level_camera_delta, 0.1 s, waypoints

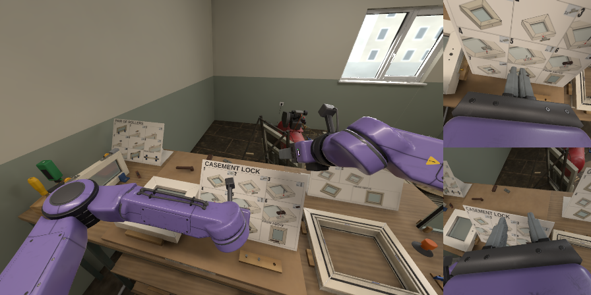R 210 253 368, -12 61 78, 99 0 15, 44. L 45 452 311, 17 73 66, 97 0 -24, 6. Base. Head 2 32. Camera 1522, 0 53 85, 100 0 0

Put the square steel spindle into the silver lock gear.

R500501500500500500500 L372487575500500500495 B500500501
